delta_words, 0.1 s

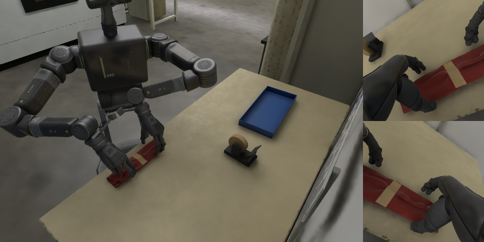R -220 759 614, 12 98 12, 79 -2 -61, 75, tips 15 2 124, 24 92 126, 7 92 125, -10 40 66, -22 39 59. L -128 759 734, -9 99 -14, -79 2 61, 75, tips 15 -2 124, 24 -92 125, 6 -92 125, -10 -40 66, -21 -39 59. Base. Camera 1592, 0 64 76, 100 0 0

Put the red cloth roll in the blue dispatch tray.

R down 14 tipaway 0 open 1t500500500i500500500m500500500r500500500l501500500 L down 14 tipaway 0 close 1t500500500i500500500m500500500r500500500l500500500
